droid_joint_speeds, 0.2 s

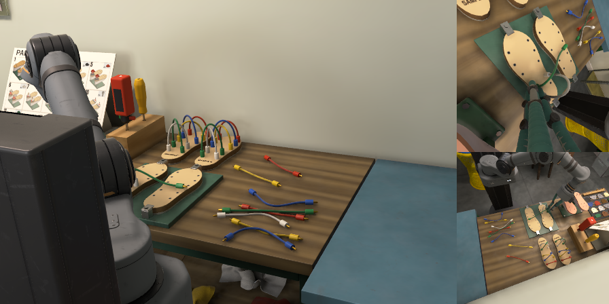R joints -41 -11 54 62 -55 105 15, 496 329 48, 8 -50 -86, 14 -85 51, 14. Torso joints 649. Base. Camera -457 -472 598, 82 42 -39, 44 -90 -6

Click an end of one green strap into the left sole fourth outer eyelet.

[0.00, 0.00, -0.02, 0.00, -0.01, 0.02, -0.02, 1.00, 0.002, 0.000, 0.000, 0.00]
